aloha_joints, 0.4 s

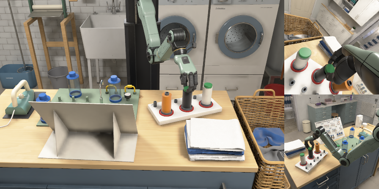R joints -16 28 106 -2 -96 0, 676 189 1019, 3 -1 -100, 97 26 2, 32, tips 19 30 149, 32 81 150, 8 82 149, -13 52 68. Torso joints 661. Camera 1926 -94 1725, -86 3 -51, 5 100 -2
[-0.287, 0.493, 1.850, -0.030, -1.676, 0.008, 0.28, 0.019, 0.030, 0.149, 0.032, 0.081, 0.150, 0.008, 0.082, 0.149, -0.013, 0.052, 0.068, 0.661]

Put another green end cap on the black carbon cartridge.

[-0.286, 0.487, 1.814, -0.029, -1.652, 0.008, 0.15, 0.021, 0.063, 0.138, 0.029, 0.066, 0.146, 0.007, 0.065, 0.143, -0.013, 0.052, 0.067, 0.661]
